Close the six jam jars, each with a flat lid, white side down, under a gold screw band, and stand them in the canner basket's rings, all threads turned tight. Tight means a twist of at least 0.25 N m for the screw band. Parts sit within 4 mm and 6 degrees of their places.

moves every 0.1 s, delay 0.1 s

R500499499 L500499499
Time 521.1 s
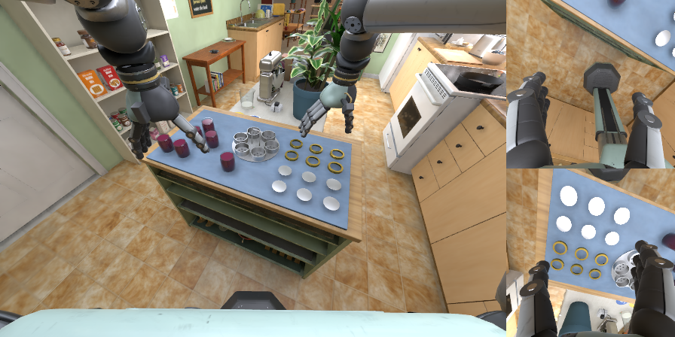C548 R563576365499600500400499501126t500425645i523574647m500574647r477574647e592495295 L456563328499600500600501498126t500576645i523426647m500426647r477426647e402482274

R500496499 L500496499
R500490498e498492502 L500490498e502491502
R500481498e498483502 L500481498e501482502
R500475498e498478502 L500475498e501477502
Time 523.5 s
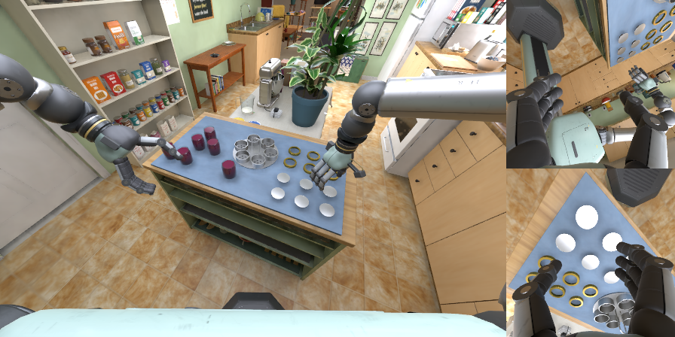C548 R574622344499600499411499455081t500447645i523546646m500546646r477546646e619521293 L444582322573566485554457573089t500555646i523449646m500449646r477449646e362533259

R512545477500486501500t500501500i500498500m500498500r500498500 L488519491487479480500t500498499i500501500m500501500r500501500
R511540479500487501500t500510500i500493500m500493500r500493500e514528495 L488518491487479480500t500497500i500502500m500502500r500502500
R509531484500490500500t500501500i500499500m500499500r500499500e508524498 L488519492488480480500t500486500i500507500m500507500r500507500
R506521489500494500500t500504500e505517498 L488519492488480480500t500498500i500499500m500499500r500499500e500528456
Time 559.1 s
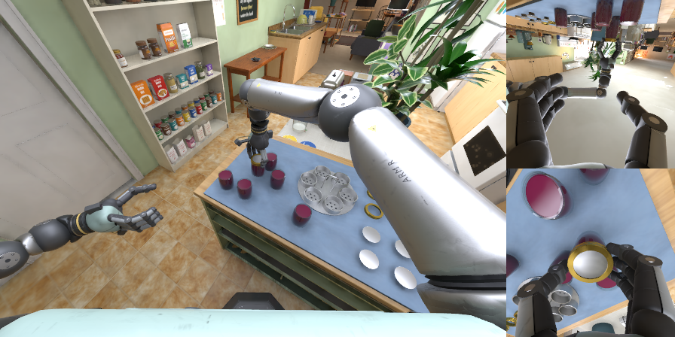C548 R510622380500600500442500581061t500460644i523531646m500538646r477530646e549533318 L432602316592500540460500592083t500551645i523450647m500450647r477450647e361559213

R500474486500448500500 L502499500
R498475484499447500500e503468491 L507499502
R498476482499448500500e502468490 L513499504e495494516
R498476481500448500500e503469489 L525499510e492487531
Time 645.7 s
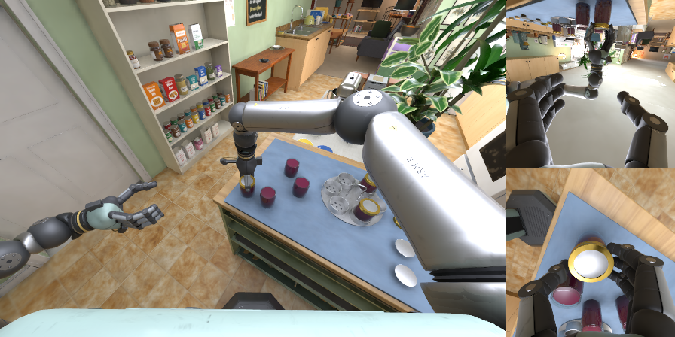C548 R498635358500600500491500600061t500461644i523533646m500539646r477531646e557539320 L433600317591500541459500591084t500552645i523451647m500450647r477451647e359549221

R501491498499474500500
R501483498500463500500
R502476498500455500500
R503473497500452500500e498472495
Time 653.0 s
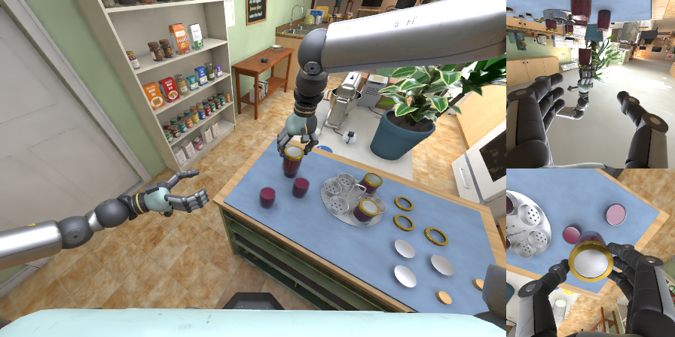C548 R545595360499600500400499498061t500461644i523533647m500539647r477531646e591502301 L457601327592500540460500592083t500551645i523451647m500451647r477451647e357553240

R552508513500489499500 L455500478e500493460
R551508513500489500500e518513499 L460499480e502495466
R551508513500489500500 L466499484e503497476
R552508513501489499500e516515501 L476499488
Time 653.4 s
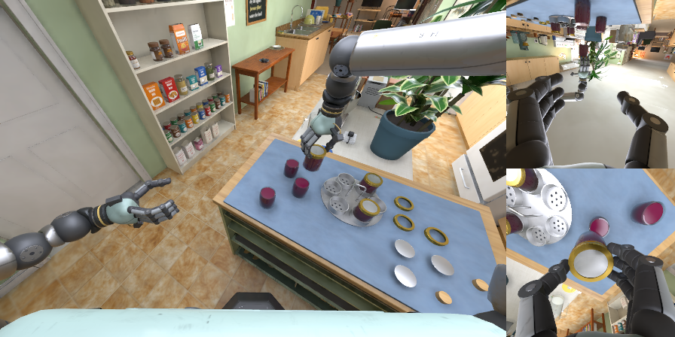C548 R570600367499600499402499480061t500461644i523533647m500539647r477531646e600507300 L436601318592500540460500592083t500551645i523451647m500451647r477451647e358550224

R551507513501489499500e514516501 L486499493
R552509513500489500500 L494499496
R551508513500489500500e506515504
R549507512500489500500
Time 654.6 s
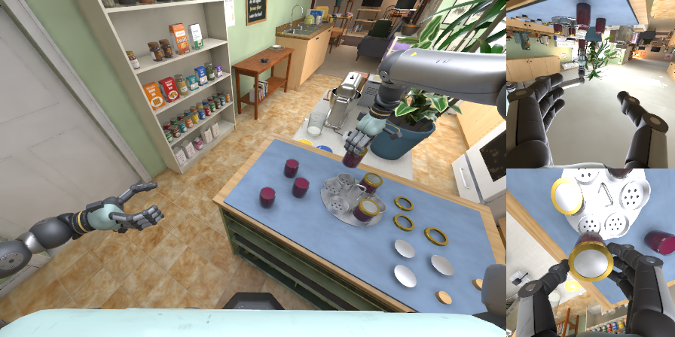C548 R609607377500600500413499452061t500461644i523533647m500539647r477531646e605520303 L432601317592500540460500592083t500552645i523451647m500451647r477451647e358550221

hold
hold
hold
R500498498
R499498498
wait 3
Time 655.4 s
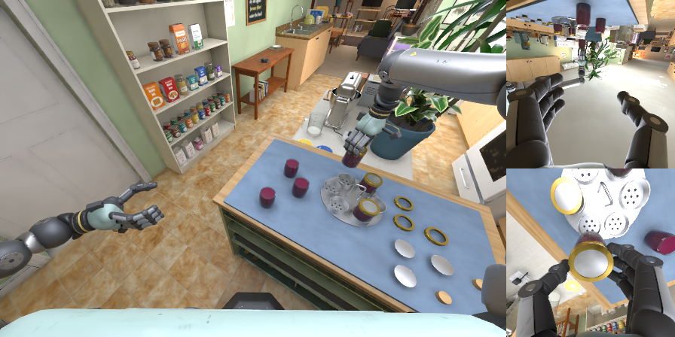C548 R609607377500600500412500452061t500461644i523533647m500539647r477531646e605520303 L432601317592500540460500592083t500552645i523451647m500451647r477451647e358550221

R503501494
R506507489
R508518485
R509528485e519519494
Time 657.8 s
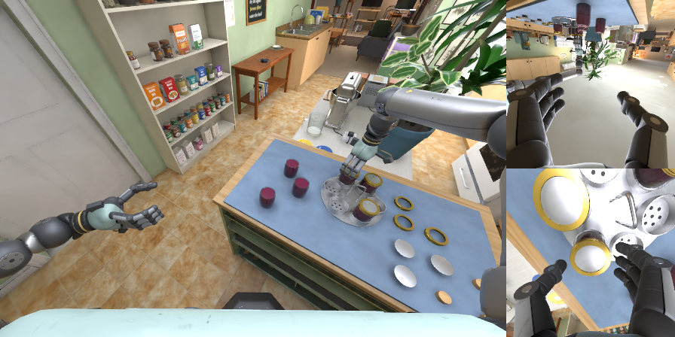C548 R612629372500600500430500429074t500454645i523544647m500545647r477544647e615533301 L432601317592500540460500592083t500552645i523451647m500451647r477451647e358550222

R500479499500470500500t500501500i500499500m500498500r500499500
R500482499500474500500t500507500i500496500m500496500r500496500
R500486499499479500500t500501500i500499500m500499500r500499500
R500492499499487500500m500499500
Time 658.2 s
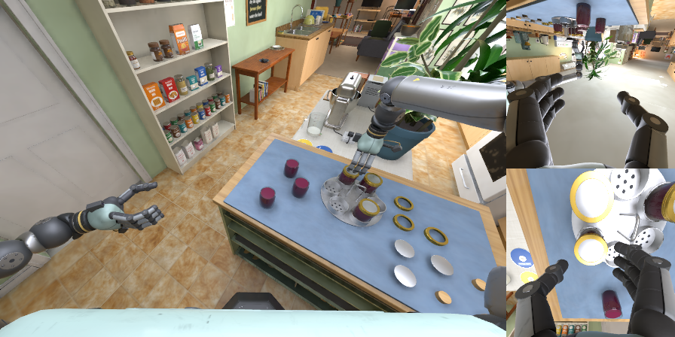C548 R612622372500600500462500407068t500458645i523542647m500543647r477542647e614528300 L432601317592500540460500592083t500552645i523451647m500451647r477451647e358550222

R500496499
hold
hold
hold
hold
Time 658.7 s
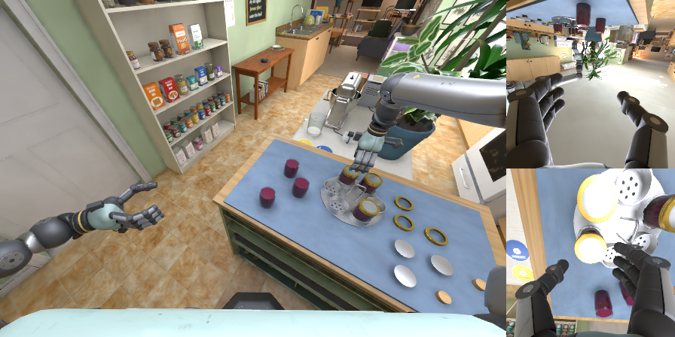C548 R612621372500600499466499406069t500456645i523543647m500543647r477543647e613527300 L432601317592500540460500592083t500552645i523451647m500451647r477451647e358550222

B500500493
B500500479
B501500462
B501500448
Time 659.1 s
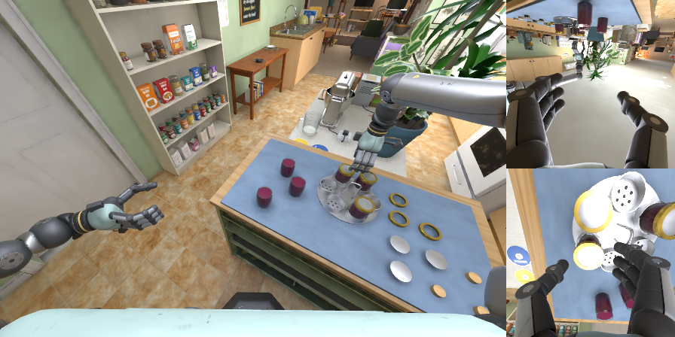C548 R612620372500600499466499406069t500456645i523543647m500543647r477543647e614527301 L432601317592500540460500592083t500552645i523451647m500451647r477451647e359550222

B501500438
R502500499 B501500434
B502500435
B502500442
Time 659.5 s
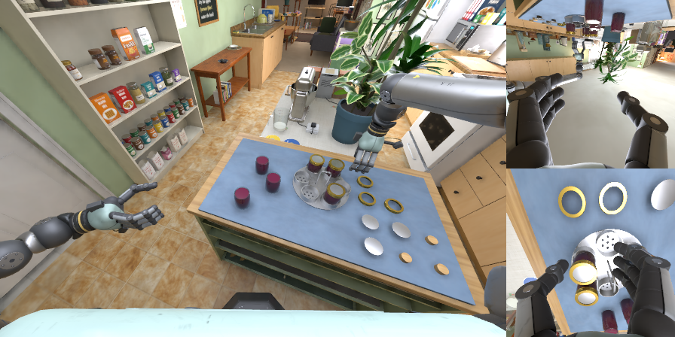C548 R612621372500600499466499406069t500456645i523543647m500543647r477543647e613527300 L432601317592500540460500592083t500552645i523451647m500451647r477451647e358550222

B501500453
B500500469
B500500486
hold
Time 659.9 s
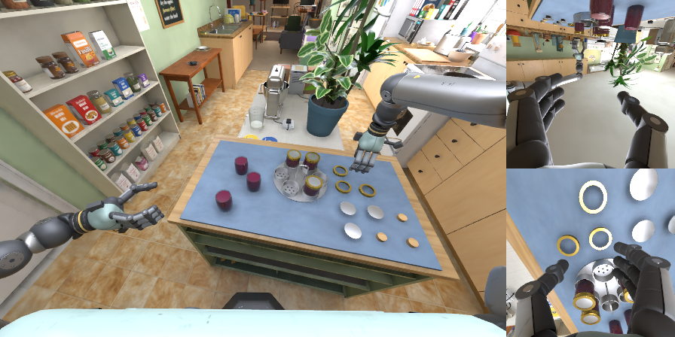C548 R612621372500600499466499406069t500456645i523543647m500543647r477543647e613527300 L432601317592500540460500592083t500552645i523451647m500451647r477451647e358550222

hold
hold
hold
hold
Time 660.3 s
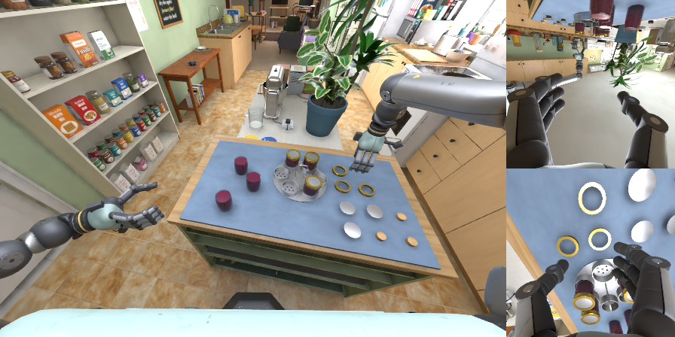C548 R612621372500600499466499406069t500456645i523543647m500543647r477543647e613527300 L432601317592500540460500592083t500552645i523451647m500451647r477451647e358550222

hold
hold
hold
R502499494500499500500
R505500488500497500500
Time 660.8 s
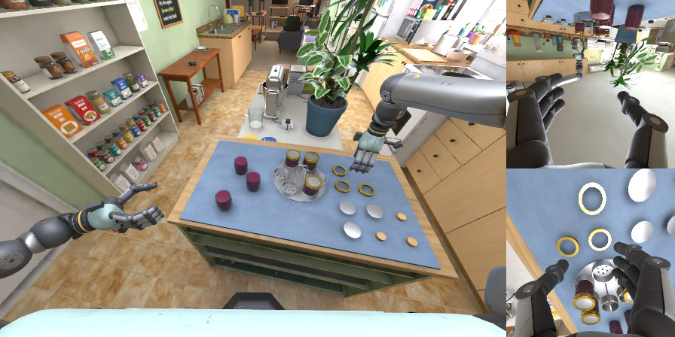C548 R612621372500600499466499406069t500456645i523543647m500543647r477543647e614527300 L432601317592500540460500592083t500552645i523451647m500451647r477451647e358550222

R509507477500494500500
R513514467500491501500
R517520460499489501500e532513473
R518524458499488500500e531517472
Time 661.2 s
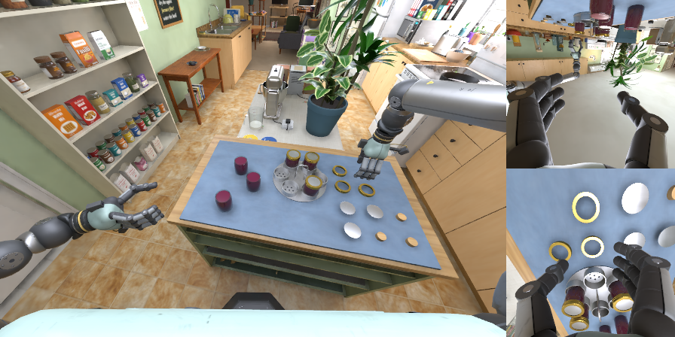C548 R617626359500600499478499402069t500456645i523543647m500543647r477543647e625529290 L432601317592500540460500592083t500552645i523451647m500451647r477451647e358550222

R518526457499487500500e530519469
R517526458500487500500e527518468
R516525460500488500500e523516469
R514522463499489501500e519517472
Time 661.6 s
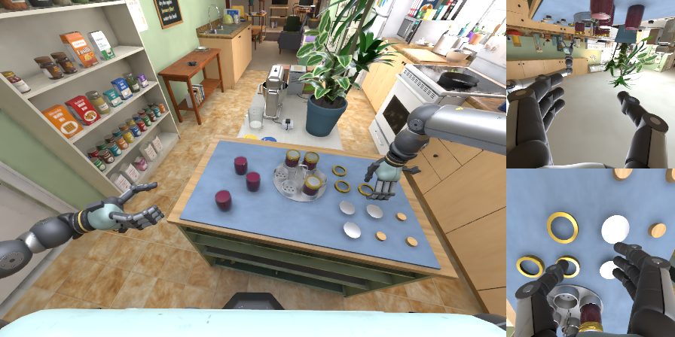C548 R623636344500600499495499400069t500456645i523543647m500543647r477543647e637536276 L432601317592500540460500592083t500552645i523451647m500451647r477451647e358550222

R511516472499492501500e514515478
R508511480500495500500
R504506489500497500500
R502503494
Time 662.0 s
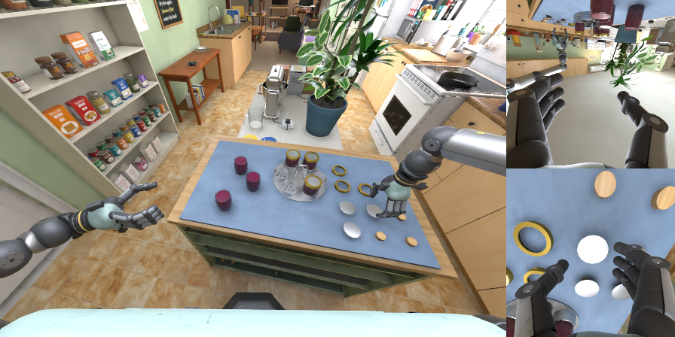C548 R628643333500600498506498400069t500456645i523543647m500543647r477543647e641541268 L432601317592500540460500592083t500552645i523451647m500451647r477451647e358550222

hold
hold
R500499499
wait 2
R500503501
R500508502500499499500
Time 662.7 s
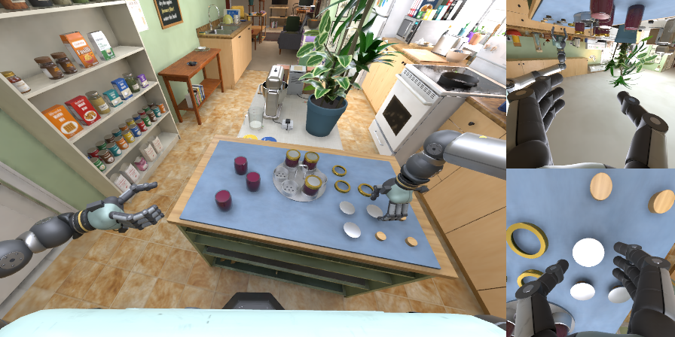C548 R628644332500600498506498400069t500456645i523543647m500543647r477543647e641541268 L432601317592500540460500592083t500552645i523451647m500451647r477451647e358550222

R501514501e498509506
R501518500500500500500t500502500i500498500m500498500r500498500
R501515499t500505500i500495500m500495500r500495500
R500508500
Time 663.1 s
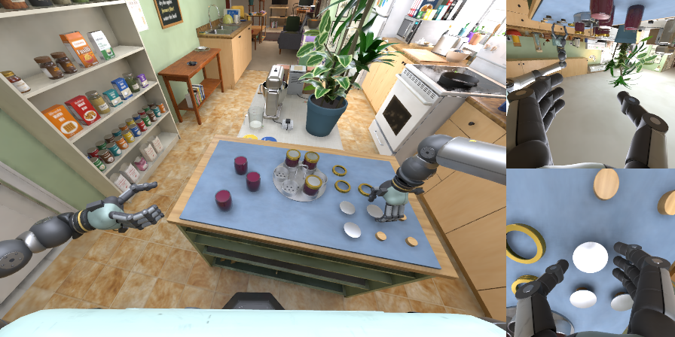C548 R628650333500600498507498400068t500457645i523542647m500542647r477542647e641544270 L432601317592500540460500592083t500552645i523451647m500451647r477451647e358550222

R500504499t500505500i500495500m500495500r500495500
Rt500501500i500499500m500499500r500499500
Rt500502500i500499500m500499500r500499500
Ri500499500m500499500r500499500
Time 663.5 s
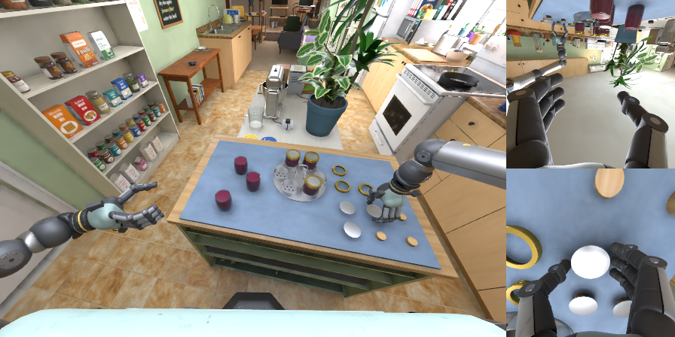C548 R628652333500600498507498400060t500461645i523538647m500538647r477537647e640545271 L432601317592500540460500592083t500552645i523451647m500451647r477451647e358550222

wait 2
R500492499500499500500t500502500
R499484499500498500500
R494472501500497500500m500498500
R487464502500496500500i500499500r500499500
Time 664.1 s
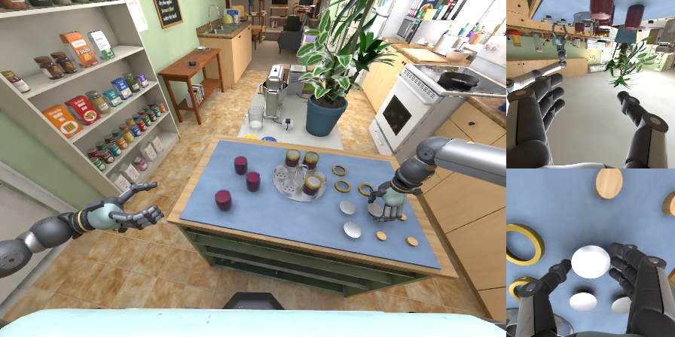C548 R628647333500600498509498400059t500462645i523537647m500538647r477537647e641543269 L432601317592500540460500592083t500552645i523451647m500451647r477451647e358550222

R477464504500496500500
R469468505500495500500
R460474508499494500500
R453479509499494500500
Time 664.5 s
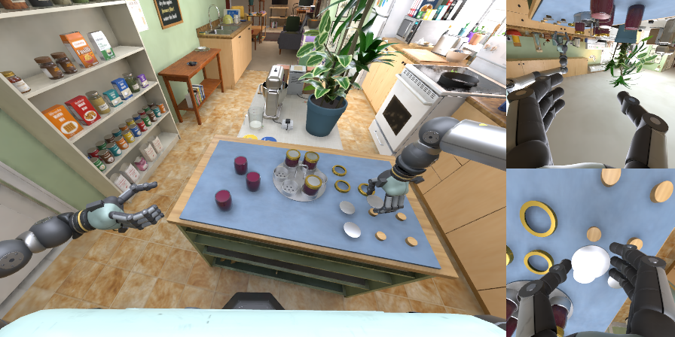C548 R615631336501600498517498401059t500462645i523537647m500538647r477536647e639538273 L432601317592500540460500592083t500552645i523451647m500451647r477451647e358550222

R448484510500494500500e481484528
R447489510500495500500e477480530
R446492510500495501500e473481532
R446495510500494501500
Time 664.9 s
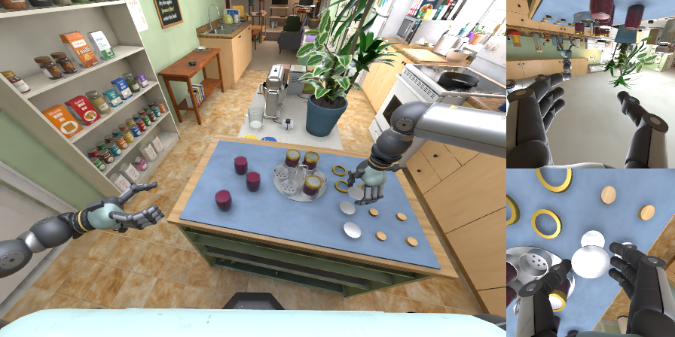C548 R595627340501600498524498403059t500462645i523537647m500538647r477536647e630531285 L432601317592500540460500592083t500552645i523451647m500451647r477451647e358550222

R446498510500494500500
R446500510500494500500
R447500510500494501500
R447500510501494501500
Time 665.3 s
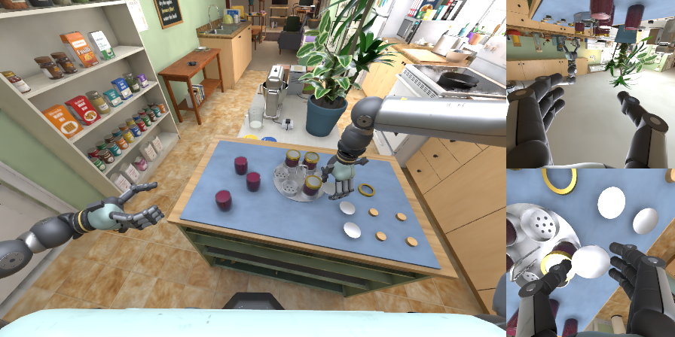C548 R572626345502600498533497405059t500462645i523537647m500538647r477536647e616529299 L432601317592500540460500592083t500552645i523451647m500451647r477451647e358550222

R447501510501494501500e460497527
R447501510500494500500e457498526
R447500511500494500500e455501524
R446501510500494501500e453503522
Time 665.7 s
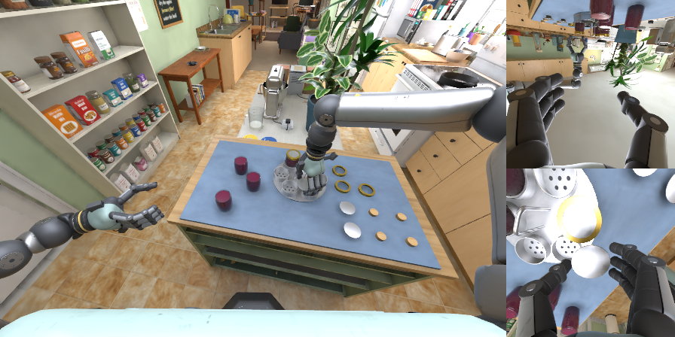C548 R548627350502600498541497409059t500462645i523537647m500538647r477536647e598529310 L432601317592500540460500592083t500552645i523451647m500451647r477451647e358550222

R448500510500494501500
R447500510501494501500
R447500510501494500500
R447501509501494500500
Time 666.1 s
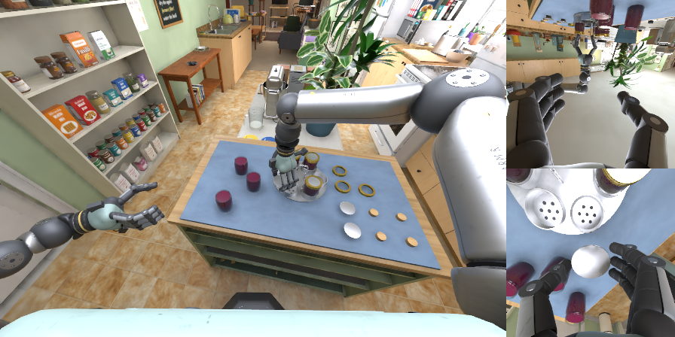C548 R525627355501600498549498413059t500462645i523537647m500538647r477536647e578530317 L432601317592500540460500592083t500552645i523451647m500451647r477451647e358550222

R449501509500495500500
R453500509500495501500
R463500507501496501500
R476500504501497500500
